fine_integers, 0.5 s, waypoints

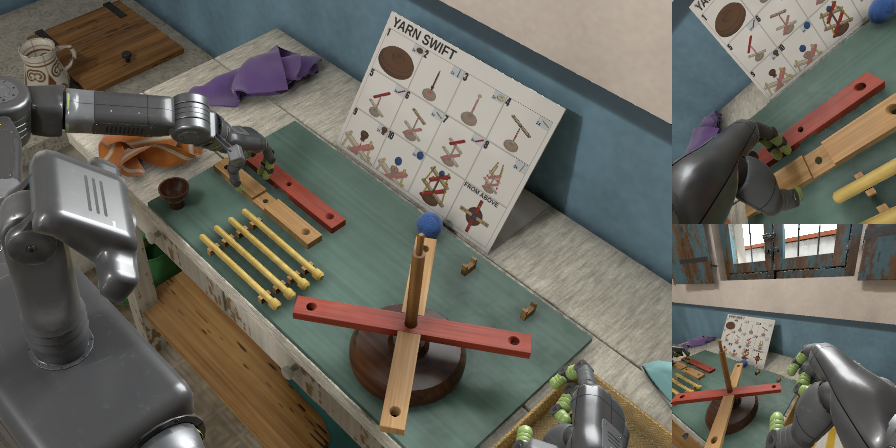R 384 -386 325, 13 69 -71, 94 14 31, 33, tips 15 13 110, 15 80 110, 7 43 74, -10 40 66, -21 39 60. L 556 364 55, 0 0 -100, -100 2 0, 45, tips 15 -17 125, 24 -76 126, 6 -76 125, -10 -41 66, -21 -39 59. Base. Camera -108 -576 1119, 48 50 -72, 73 -69 0
38389,-38629,32491,-15888,-20869,-9702,3336,1527,1336,10954,1522,8024,11028,663,4321,7411,-983,4033,6614,-2136,3931,5994,55623,36432,5509,-21986,22397,46,4451,1504,-1670,12468,2376,-7605,12596,641,-7638,12533,-1035,-4075,6607,-2137,-3883,5933,0,0,0

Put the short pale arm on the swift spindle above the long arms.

38397,-38638,32491,-15886,-20858,-9698,3347,1473,1255,10993,1592,8056,11074,662,4396,7340,-969,3989,6554,-2116,3941,5997,55713,36451,3029,-21931,22432,20,4418,1480,-1610,12466,2377,-7587,12595,638,-7673,12531,-1039,-4079,6626,-2104,-3885,5931,-5,-12,1
